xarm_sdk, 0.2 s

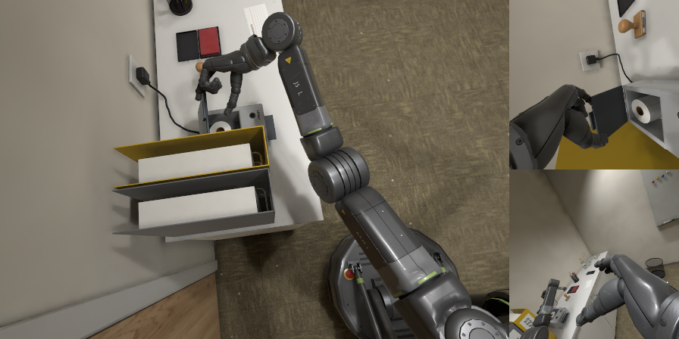R 411 -109 442, 21 93 -32, 96 -14 23, 96, tips 15 -12 123, 21 106 124, 4 106 125, -13 107 122, -28 104 102. L 589 581 197, -65 49 -59, -62 -79 2, 45, tips 15 -6 124, 15 -88 125, 6 -43 74, -10 -40 66, -21 -39 59. Camera 252 487 801, 25 3 -97, -13 -99 -6
right.set_servo_cartesian([411.2, -109.1, 441.5, 143.4, -66.8, 116.2])
right.set_gripper_position(850)
right.move_thumb(14.9, -12.0, 123.1)
right.move_index(21.1, 105.6, 124.2)
right.move_middle(3.9, 106.3, 125.3)
right.move_ring(-12.5, 106.7, 121.6)
right.move_little(-28.1, 104.4, 102.2)
left.set_servo_cartesian([589.2, 580.6, 196.5, 178.0, 54.1, -39.6])
left.set_gripper_position(396)
left.move_thumb(15.0, -5.9, 124.4)
left.move_index(14.8, -87.7, 125.3)
left.move_middle(6.0, -43.4, 73.7)
left.move_ring(-9.8, -40.2, 65.9)
left.move_little(-21.0, -39.0, 59.4)

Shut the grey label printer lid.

right.set_servo_cartesian([411.4, -109.3, 441.4, 143.4, -66.9, 116.1])
left.set_servo_cartesian([590.4, 540.2, 177.0, 174.8, 52.9, -40.3])
left.move_index(15.0, -87.4, 125.3)
left.move_middle(6.0, -43.4, 73.8)
left.move_ring(-9.8, -40.2, 66.0)
left.move_little(-21.6, -38.7, 59.5)
